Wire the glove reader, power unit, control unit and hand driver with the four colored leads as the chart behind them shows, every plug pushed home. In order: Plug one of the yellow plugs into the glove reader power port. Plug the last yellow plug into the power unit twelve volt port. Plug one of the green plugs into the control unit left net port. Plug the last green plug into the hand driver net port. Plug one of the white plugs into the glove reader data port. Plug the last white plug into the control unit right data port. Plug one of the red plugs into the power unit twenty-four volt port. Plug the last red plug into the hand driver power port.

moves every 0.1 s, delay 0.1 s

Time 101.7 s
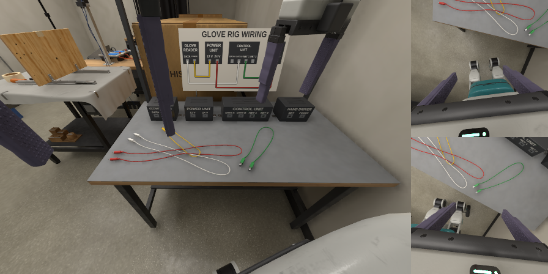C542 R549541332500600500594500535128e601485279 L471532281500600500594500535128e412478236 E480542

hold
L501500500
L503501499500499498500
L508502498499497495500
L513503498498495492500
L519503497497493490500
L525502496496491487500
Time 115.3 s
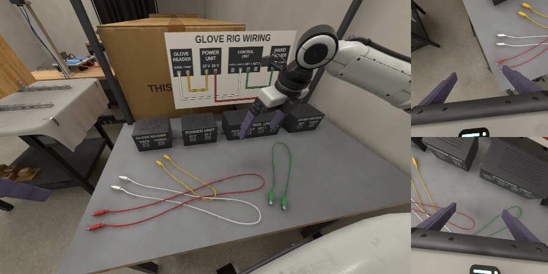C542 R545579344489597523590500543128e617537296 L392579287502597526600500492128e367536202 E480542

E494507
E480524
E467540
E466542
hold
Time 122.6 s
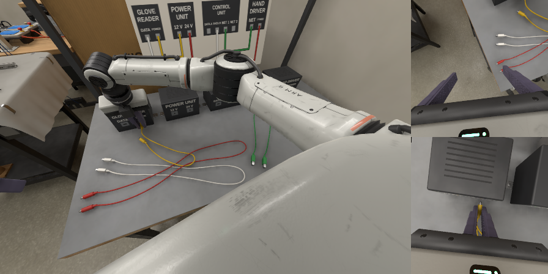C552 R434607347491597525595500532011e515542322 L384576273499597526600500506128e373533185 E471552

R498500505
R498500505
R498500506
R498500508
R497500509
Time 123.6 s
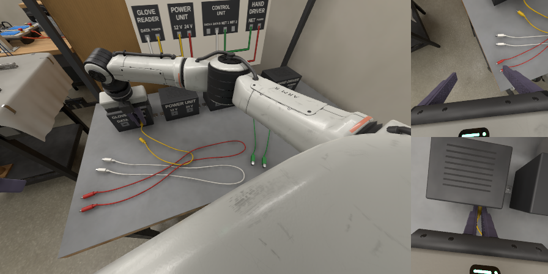C552 R433607351493597522595500532011e511542320 L384576273498596526600500506128e372533185 E471552

R499501501501500501500
hold
hold
hold
R499501502501500500500
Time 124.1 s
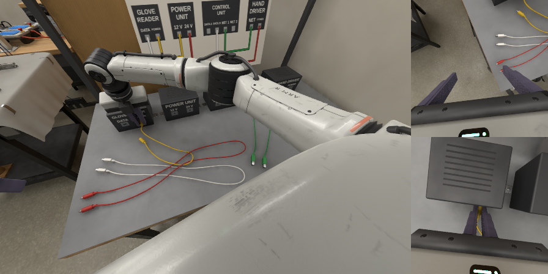C552 R433607350492597523595500532011e512542320 L384576273499596526600500506128e372533185 E471552

hold
R500500500500500500500
hold
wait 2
R500500500500500500515
R500500501501500501500
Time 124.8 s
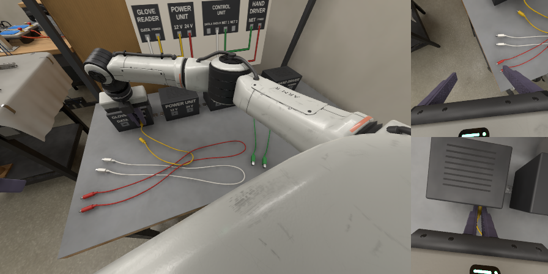C552 R433607350492597523595500532011e512542320 L384576273499597526600500506128e373533185 E471552

hold
R500500501501500500500
hold
hold
R500499499
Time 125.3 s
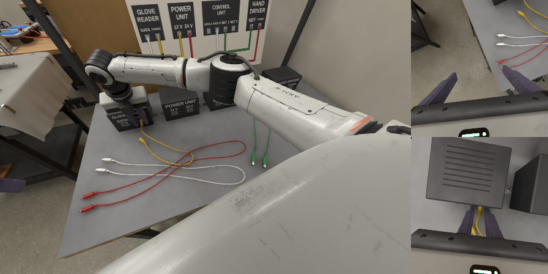C552 R433607350492597525595500532026e512542320 L384576273499597526600500506128e373533185 E471552

R500495499
R501489497
R503482492
R505478485500498500500
R505483477500490500500
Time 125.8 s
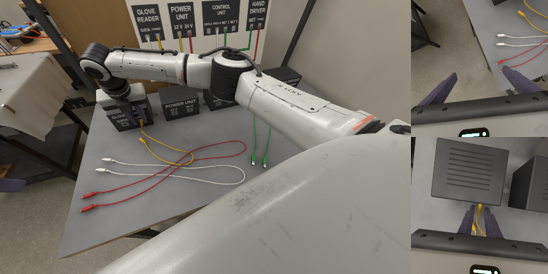C552 R434602349492597525595500532026e513540321 L384576273499597526600500506128e373533185 E471552

R504493473501482500500
R500507478501476500500
R496516485501473499500e509507504
R496517490500476499500e507506503
R497513493500482500500
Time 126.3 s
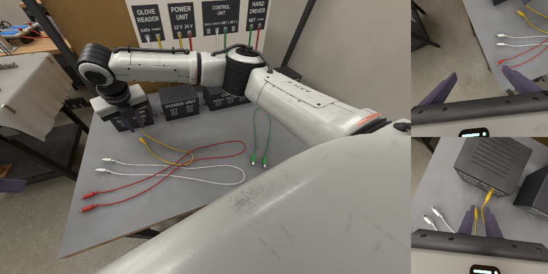C552 R434601337483596522578499563026e520541325 L384576273499597526600500506128e373533185 E471552

R499508497500491500500
hold
hold
R500501499
R503510496499499500500
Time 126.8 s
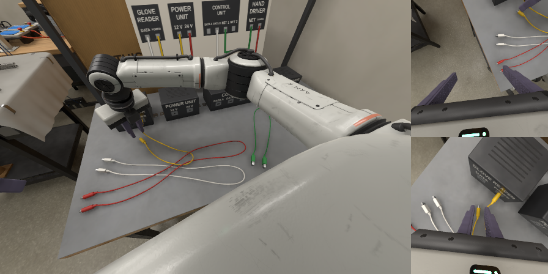C552 R433605335480596519567499575026e522542326 L384576273499597526600500506128e373533185 E471552

R506520492498497499500
R505521494
R502516497499499500500
R501514499
R501512500
